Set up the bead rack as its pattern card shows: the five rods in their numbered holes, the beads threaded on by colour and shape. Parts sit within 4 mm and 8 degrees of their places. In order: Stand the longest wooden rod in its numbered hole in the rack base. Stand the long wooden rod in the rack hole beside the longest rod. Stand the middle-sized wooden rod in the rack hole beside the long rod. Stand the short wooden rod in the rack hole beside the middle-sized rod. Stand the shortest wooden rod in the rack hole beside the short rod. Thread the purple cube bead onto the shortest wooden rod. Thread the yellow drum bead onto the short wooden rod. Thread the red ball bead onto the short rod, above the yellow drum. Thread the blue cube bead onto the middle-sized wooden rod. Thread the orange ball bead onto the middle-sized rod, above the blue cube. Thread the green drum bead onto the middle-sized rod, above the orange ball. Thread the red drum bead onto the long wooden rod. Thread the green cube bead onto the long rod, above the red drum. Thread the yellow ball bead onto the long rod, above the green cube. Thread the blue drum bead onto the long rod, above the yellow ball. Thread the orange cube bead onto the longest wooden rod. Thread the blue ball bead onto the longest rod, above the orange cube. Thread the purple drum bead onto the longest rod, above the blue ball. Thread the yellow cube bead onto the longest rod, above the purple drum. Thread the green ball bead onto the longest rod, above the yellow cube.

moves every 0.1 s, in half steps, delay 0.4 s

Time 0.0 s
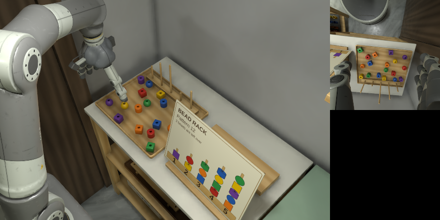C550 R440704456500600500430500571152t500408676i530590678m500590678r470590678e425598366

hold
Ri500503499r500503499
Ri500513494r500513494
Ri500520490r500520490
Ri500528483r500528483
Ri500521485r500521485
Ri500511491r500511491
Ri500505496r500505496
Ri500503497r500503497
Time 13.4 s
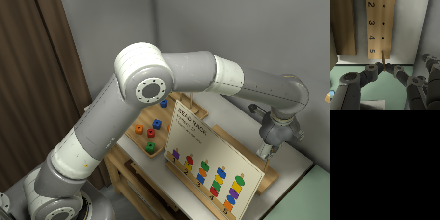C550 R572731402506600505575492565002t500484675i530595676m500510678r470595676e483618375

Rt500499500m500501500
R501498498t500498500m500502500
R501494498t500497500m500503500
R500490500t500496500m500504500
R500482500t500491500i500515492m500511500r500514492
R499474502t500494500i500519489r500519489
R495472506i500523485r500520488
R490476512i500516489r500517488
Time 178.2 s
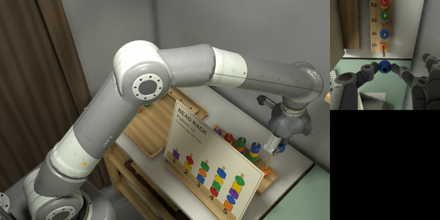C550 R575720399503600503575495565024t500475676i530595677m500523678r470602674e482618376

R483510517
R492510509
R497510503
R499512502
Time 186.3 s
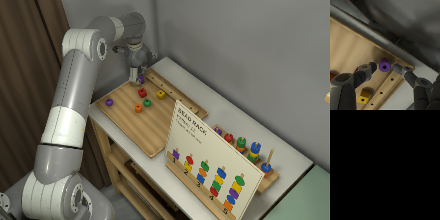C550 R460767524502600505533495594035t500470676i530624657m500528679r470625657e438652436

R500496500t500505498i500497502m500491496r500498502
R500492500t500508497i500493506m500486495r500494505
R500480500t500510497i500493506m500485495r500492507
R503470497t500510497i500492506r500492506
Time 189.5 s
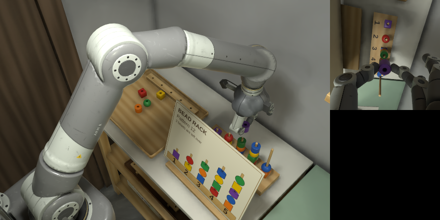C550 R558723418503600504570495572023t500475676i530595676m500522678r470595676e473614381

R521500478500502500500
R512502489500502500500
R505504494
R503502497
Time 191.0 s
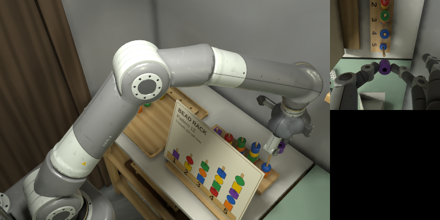C550 R575720399504600503575495566023t500475676i530595676m500522678r470595676e482618376

R483512517
R491512511
R497512503
R500512500
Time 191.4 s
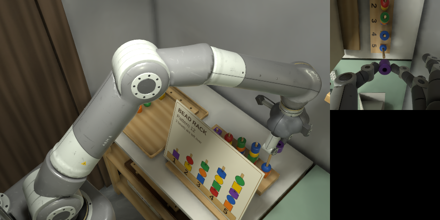C550 R574721401504600503575495566023t500475676i530595676m500522678r470595676e481618377

R500512500
R500514500
R500522500
R500532500
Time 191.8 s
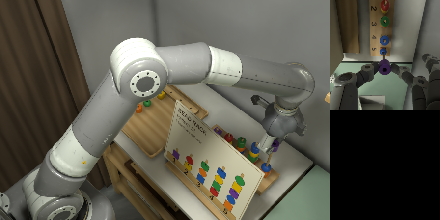C550 R573724403504600503575495566023t500475676i530595676m500522678r470595676e481618378

R500548500
R498560499
R498568499
R500564500
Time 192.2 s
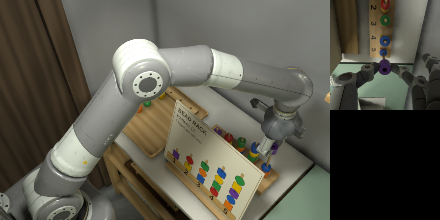C550 R573729403504600503575495566023t500475676i530595676m500522678r470595676e483619379

R500550500
R499530502
R500516500
R500506500
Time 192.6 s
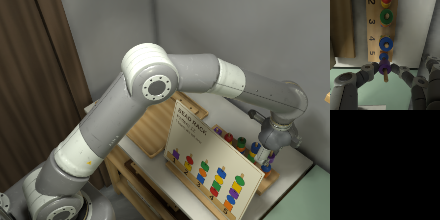C550 R572743402503600503575496566023t500475676i530595676m500522678r470595676e487624380

R500502500
hold
hold
hold
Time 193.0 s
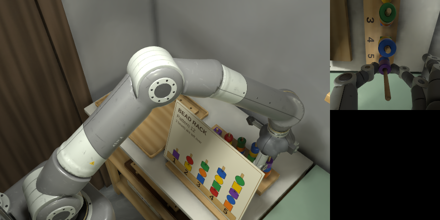C550 R573747403504600503575495566023t500475676i530595676m500522678r470595676e488626381

Rt500505498m500493498
R500502500t500499500m500499500
Rt500498500m500501500
R500500500t500497500m500502500
R500494500t500496500m500504500
R500488500t500492500i500509496m500508500r500509496
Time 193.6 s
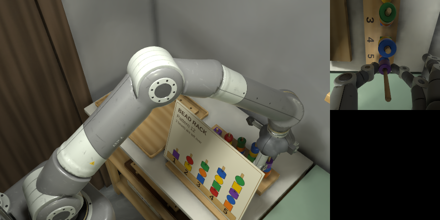C550 R572748403504600503575495566024t500475676i530595676m500522678r470595676e488626381

R500470500i500519490m500508500r500519490
R500452500i500519489r500519489
R498430499t500498500i500514490r500515490
R497422500i500510492r500511492e471474497
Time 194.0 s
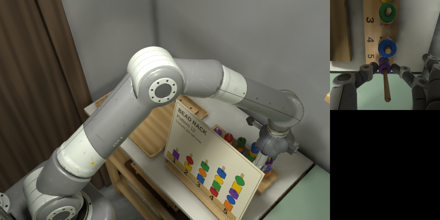C550 R572747403504600503575495566031t500471676i530595676m500526678r470595676e488626381

R495434506500502500500i500510492r500509492
R490456512500506500500
R483476520499510502500r500505496
R471490531499514502500i500501499
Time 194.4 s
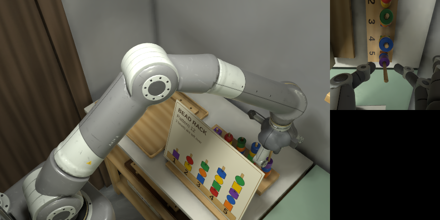C550 R572735403504600504575495566044t500465676i530615665m500532678r470617664e483620379

R449508554500522500500
R433518574500532500500r500504496
R425526583500536500500i500502498
R422532583500536500500r500503497
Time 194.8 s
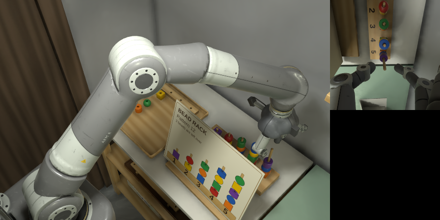C550 R569726406504600503579495561044t500465676i530624657m500532678r470620661e478617381

R422532583500536500500r500503497
R423530582500536500500
R424532585500536500500
R422534583500536500500
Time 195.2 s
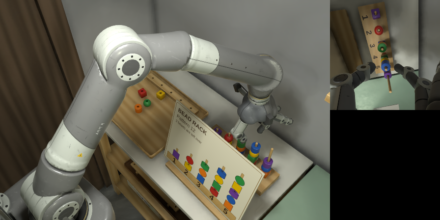C550 R555731422505600502591494540044t500465676i530623659m500532678r470622660e469615390

R424532585500536500500r500503497
R423532582502536501500
R423532582502536501500
R425532583500536500500r500503497
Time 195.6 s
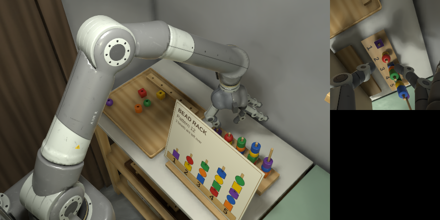C550 R538738440506600501599494513044t500465676i530623659m500532678r470621660e460617400

R424532585500536500500
R421532585500536500500r500503497
R425532580500536500500r500503497e448540553
R423532582503536500500r500503497
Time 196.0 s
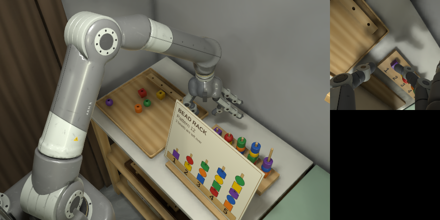C550 R521745459505600499599495485044t500465676i530623659m500532678r470620661e450622411

R425532583501534498500r500507494
R427532580500534500500
R434528572502532501500r500508493
R445524559503526500500r500503497
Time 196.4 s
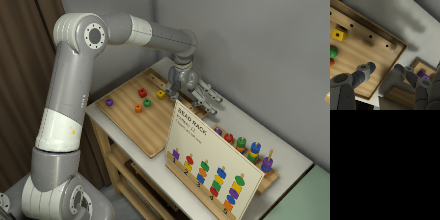C550 R504752477505600497590495458044t500465676i530623659m500532678r470618663e439631423

R461516540501518498500
R474510528500512500500
R485506518502506501500
R492504509502504501500
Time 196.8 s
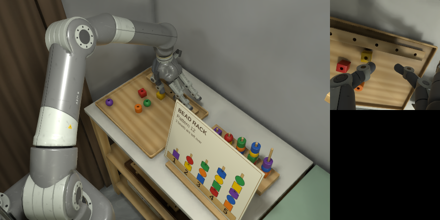C550 R488759494504600496577494436044t500465676i530623659m500532678r470625657e430641431

R496500505
R499500502
hold
hold
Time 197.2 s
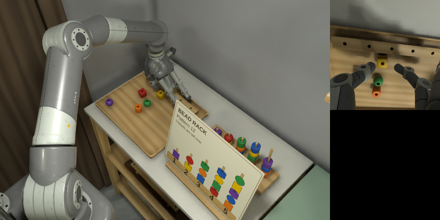C550 R483761500504600496571494430044t500465676i530623659m500532678r470625657e428645433

hold
R498514499500498500500t500505500i500502498m500495500
R500528497m500494500
R501530498500498500500t500505500
R502522501t500505500m500494500
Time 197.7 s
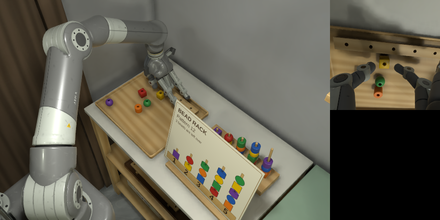C550 R482761500504600496571495429044t500465676i530623659m500532678r470625657e428645433

R500514500t500505500m500494500
Rt500505500m500494500
R501502498t500505500m500494500
R500500500t500501499m500498499
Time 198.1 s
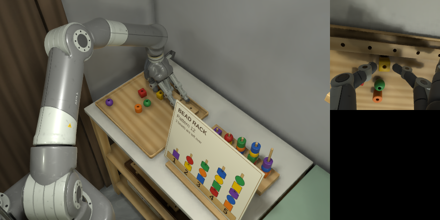C550 R482767500504600496572495431034t500470676i530622659m500527678r470625657e429647435

R500498500t500504498i500501499m500493497r500497502
R500492500t500507497i500497502m500487495r500493506
R500480500t500510497i500493505m500485494r500493506
R504470495500498500500i500492506r500492506
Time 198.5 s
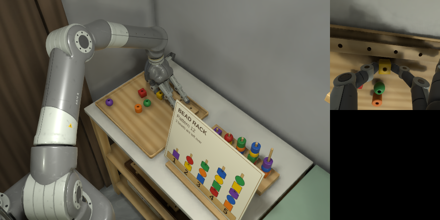C550 R483768500504600496572495431025t500474676i530622659m500522679r470625657e429648435

R521470476500490500500i500495504m500486495r500492506
R541474454500482500500i500498501r500492506
R557470438500476500500r500492505
R565466429499470502500r500492505
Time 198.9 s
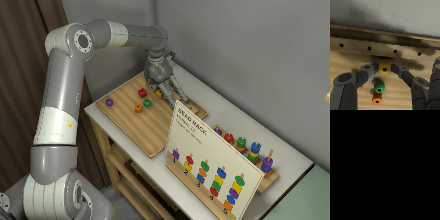C550 R482765500504600497572495431023t500475675i530613667m500521678r470618662e429645434

R569464424499466502500i500503498r500492505
R574462421500466500500r500492505
R575460420498466499500i500504497r500492504
R574462418498468499500
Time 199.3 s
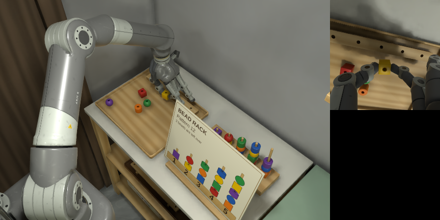C550 R492758489505600497582495442023t500475675i530605672m500521678r470608669e435635427

R575462417499468502500
R575462417499466502500r500497501
R577462418500466500500
R575462417498466499500
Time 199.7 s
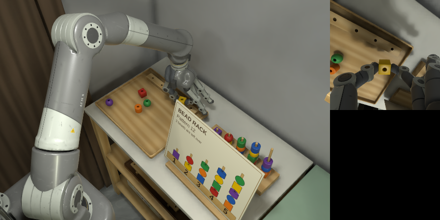C550 R508750472505600499594495466023t500475675i530604673m500521678r470599675e445625416

R575460420497466500500
R575462420499468502500
R577462418500468500500
R575462417500466500500
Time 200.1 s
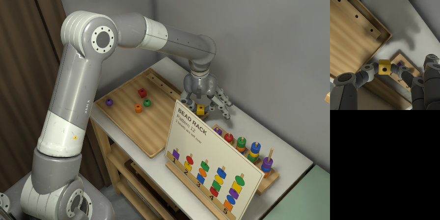C550 R525742454505600500600495492023t500475675i530602674m500521678r470595676e455618405

R574462418500466500500
R575462420498466499500
R577462418498466499500
R574462418500466500500
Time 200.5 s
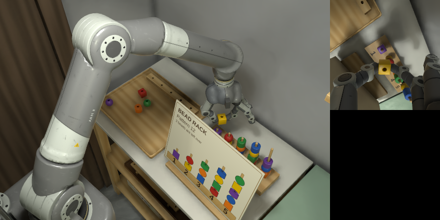C550 R542733435505600501598495518023t500475675i530602674m500521678r470595676e464615394

R577464418500466500500
R574468421500468500500
R557478438500474500500
R539490457500482500500
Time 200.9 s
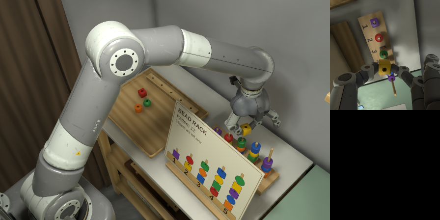C550 R559725417505600502590494543023t500475675i530602674m500521678r470595676e472614384

R522498474498490499500
R513502488498494499500
R507504495
R501506498
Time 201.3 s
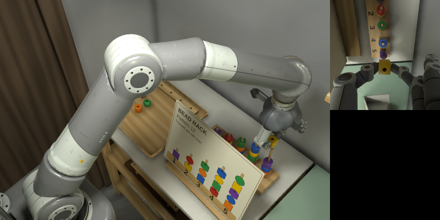C550 R573719402504600504578495562023t500475675i530602674m500521678r470595676e480617377

hold
R500502500
hold
hold
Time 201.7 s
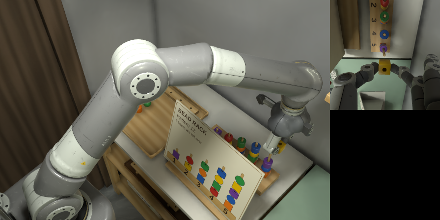C550 R576719399504600503575495565023t500475675i530602674m500521678r470595676e482618376

hold
R491504511e494498510
R483510520e488498514
R483512520500498500500e492498509
R491510511
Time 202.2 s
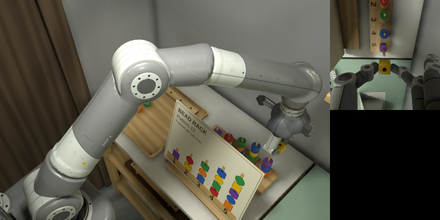C550 R576720399504600503576495565023t500475675i530602674m500521678r470595676e482618377

R497510503
R499512502
R500512500
R498514499
